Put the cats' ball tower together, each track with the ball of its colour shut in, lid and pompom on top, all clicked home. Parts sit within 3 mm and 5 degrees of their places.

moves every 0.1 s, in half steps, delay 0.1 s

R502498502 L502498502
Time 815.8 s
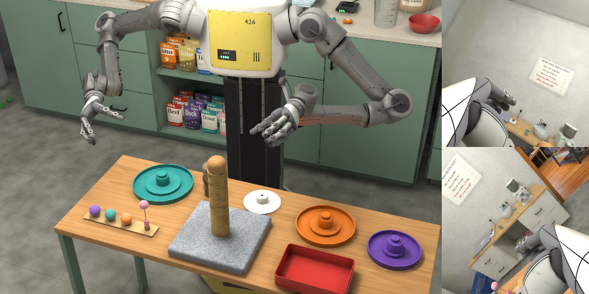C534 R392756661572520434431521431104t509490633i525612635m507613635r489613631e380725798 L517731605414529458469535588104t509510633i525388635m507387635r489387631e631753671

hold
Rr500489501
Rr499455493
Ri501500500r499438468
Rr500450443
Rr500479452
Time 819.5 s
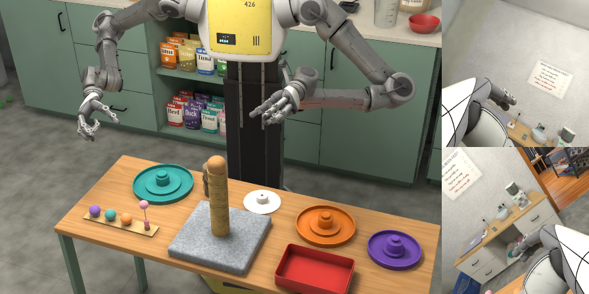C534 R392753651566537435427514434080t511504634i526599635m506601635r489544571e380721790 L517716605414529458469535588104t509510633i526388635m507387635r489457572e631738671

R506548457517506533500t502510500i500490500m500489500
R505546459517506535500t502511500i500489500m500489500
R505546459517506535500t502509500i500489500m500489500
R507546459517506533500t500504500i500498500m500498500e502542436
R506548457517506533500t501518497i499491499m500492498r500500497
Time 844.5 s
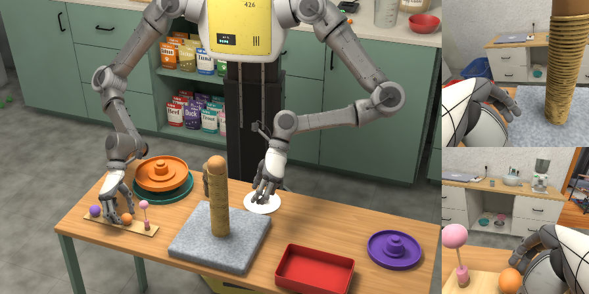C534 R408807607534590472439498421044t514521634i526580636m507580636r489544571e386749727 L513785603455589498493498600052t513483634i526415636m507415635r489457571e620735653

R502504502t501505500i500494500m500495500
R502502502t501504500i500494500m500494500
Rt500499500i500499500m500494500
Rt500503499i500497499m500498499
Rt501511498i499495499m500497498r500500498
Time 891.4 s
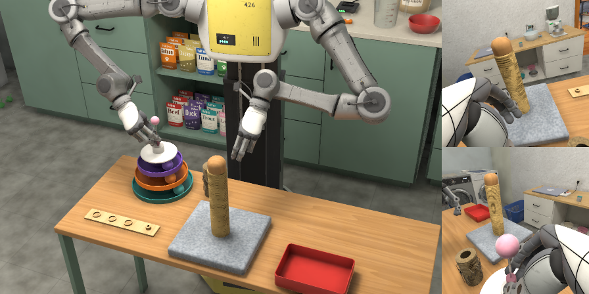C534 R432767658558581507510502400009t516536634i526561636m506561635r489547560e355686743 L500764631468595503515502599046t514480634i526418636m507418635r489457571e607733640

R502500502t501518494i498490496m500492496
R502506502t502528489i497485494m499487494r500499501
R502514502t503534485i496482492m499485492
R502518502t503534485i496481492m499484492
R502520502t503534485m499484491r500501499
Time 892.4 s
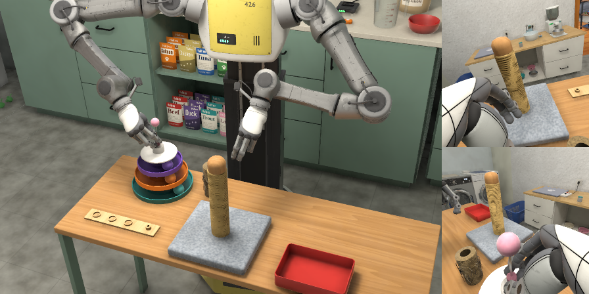C534 R432769658558581507510501401007t517538634i527560635m505562635r489547560e355688743 L501764631468595503515502599046t514480634i526418636m507418635r489457571e607733640

R502488500t504533484i495483492
R502486500t504533485m501483491
R502488502t504533485
Rt504533485i496482492
Rt504533485
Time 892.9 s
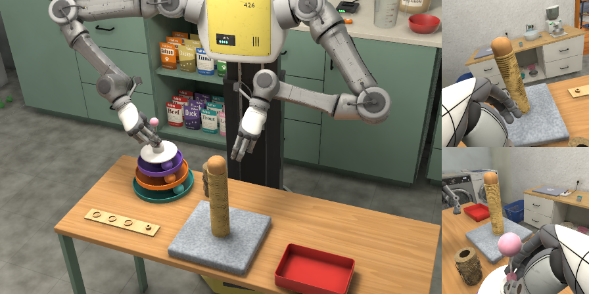C534 R432768658558581507510502400007t517538634i526561636m509562636r489547560e355687743 L500764631468595503515502599046t514480634i526418636m507418635r489457571e607733640

Rt504533485
Rt504533485m497482490
Rt504533485
Rt505533485
Rt505534485i495483493m494481490
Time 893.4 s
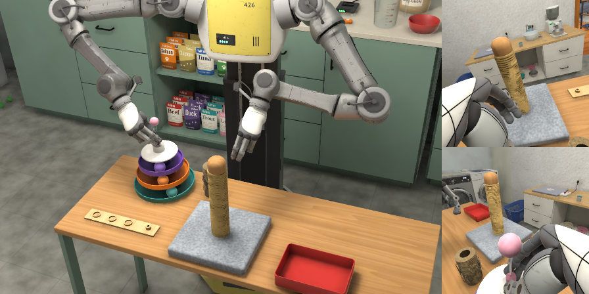C534 R432768658558581507510502400007t517538634i527560635m511562636r489547560e355687743 L500764631468595503515502599046t514480634i526418636m507418635r489457571e607733640

Rt505534484i495484493m494481489
Rt506534484
hold
hold
hold
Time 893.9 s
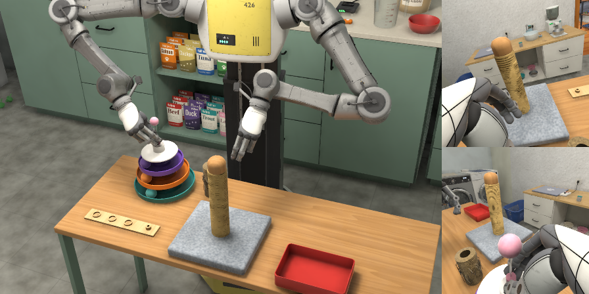C534 R432768658558581507510502400007t516538634i527560636m511562636r489547560e355687743 L500764631468595503515502599046t514480634i526418636m507418635r489457571e607733640

hold
hold
hold
Rm495480488
hold
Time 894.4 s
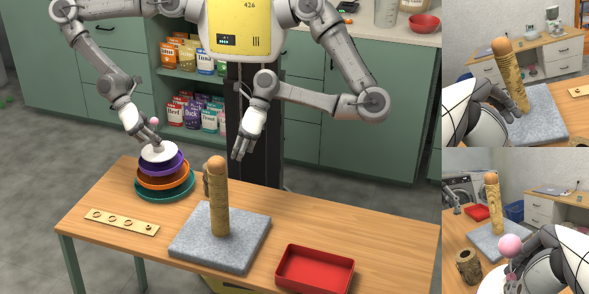C534 R432768658558581507510502400007t517538634i527560636m510562636r489547560e355687743 L500764631468595503515502599046t514480634i526418636m507418635r489457571e607733640

hold
Rt508534484i496485493m498481489
hold
Rt508534484m499482490
hold
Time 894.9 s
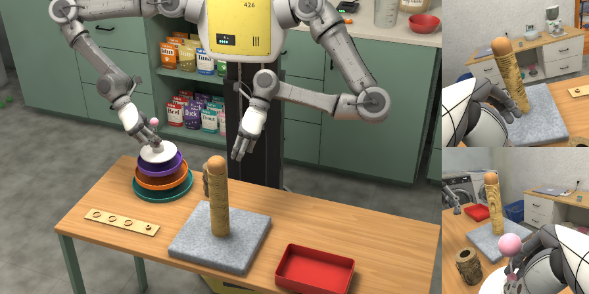C534 R432768658558581507510502400007t517538634i526560635m505562635r489547560e355687743 L500764631468595503515502599046t514480634i526418636m507418635r489457571e607733640

Rt508534484m500483491
hold
hold
hold
hold
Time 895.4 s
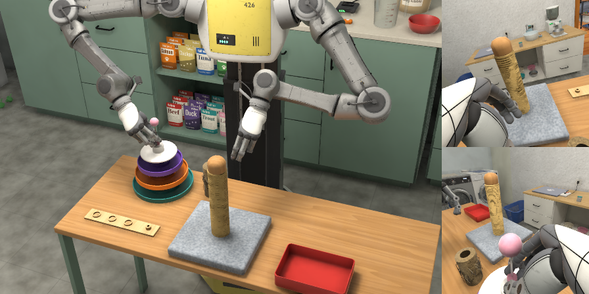C534 R432768658558581507510502400007t517538634i526560635m505562635r489547560e355687743 L500764631468595503515502599046t514480634i526418636m507418635r489457571e607733640

hold
hold
hold
hold
hold
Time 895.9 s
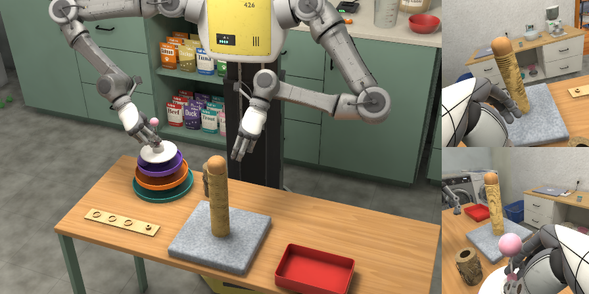C534 R432768658558581507510502400007t517538634i526560635m505562635r489547560e355687743 L500764631468595503515502599046t514480634i526418636m507418635r489457571e607733640

hold
hold
hold
hold
hold
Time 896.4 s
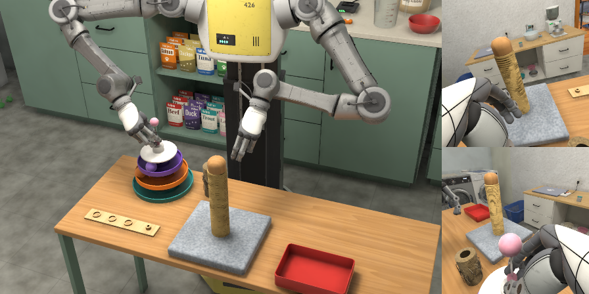C534 R432768658558581507510502400007t517538634i526560635m505562635r489547560e355687743 L500764631468595503515502599046t514480634i526418636m507418635r489457571e607733640

R502500502t505521492i498491496m501490495
R502502502t501504499i500498499m500498499
Rt500499500i500501500m500501500
R498496500m499501500
R488486499t500501499i500501500m500502500
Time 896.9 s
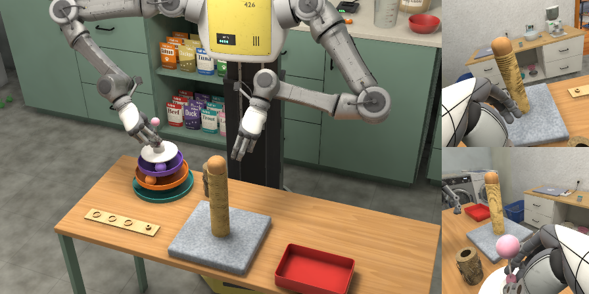C534 R433768658558581507510502400012t516534635i527561635m505562635r489547560e355688743 L500764631468595503515502599046t514480634i526418636m507418635r489457571e607733640

R478476498i500501500m500502500
R464470497t500499499i500504500m500505500
R453466496500502500500t499494500i499509500m500508500r500498504
R439466495500508500500t498491500i499511500m501510500r500499505
R429468496500514502500t498490500i499512500m501511500r500499506
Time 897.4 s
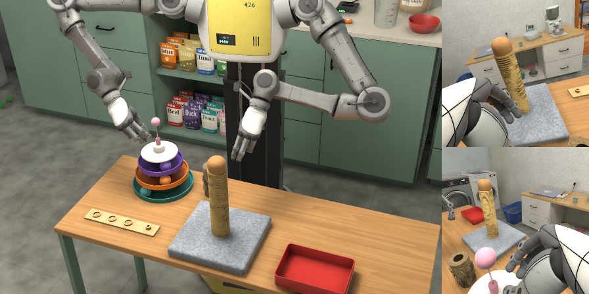C534 R423761656558581506508502400022t515531634i526568635m505569635r489546563e355676743 L500764631468595503515502599046t514480634i526418636m507418635r489457571e607733640

R427474496500516502500t498490500i500511500m501511500r500499506
R435480496500516500500t498489500i500511500m501511500
R453488496500512500500t498489500i500510500m501511500r500499504
R472492498500508500500t499493500i500507500m500507500r500499502
R488496501
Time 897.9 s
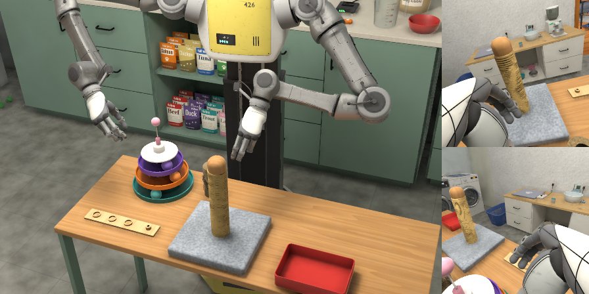C534 R405756655559581498495502400058t513514634i526587635m507588635r489544571e356663748 L500764631468595503515502599046t514480634i526418636m507418635r489457571e607733640

hold
hold
R504498502
hold
hold
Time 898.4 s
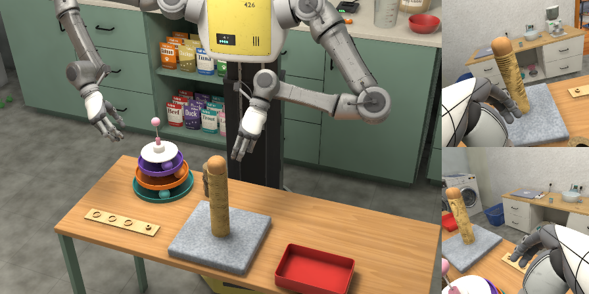C534 R405756654559581498495502400060t512513634i526588635m506589635r489544571e356663748 L500764631468595503515502599046t514480634i526418636m507418635r489457571e607733640

hold
hold
hold
hold
hold
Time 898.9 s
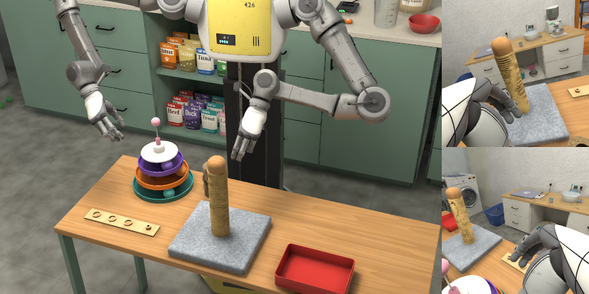C534 R405756654559581498495502400060t512513634i526588635m506589635r489544571e356663748 L500764631468595503515502599046t514480634i526418636m507418635r489457571e607733640

hold
hold
hold
hold
hold
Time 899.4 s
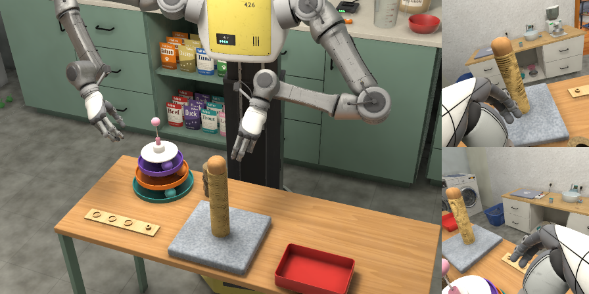C534 R405756654559581498495502400060t512513634i526588635m506589635r489544571e356663748 L500764631468595503515502599046t514480634i526418636m507418635r489457571e607733640

hold
hold
hold
hold
hold
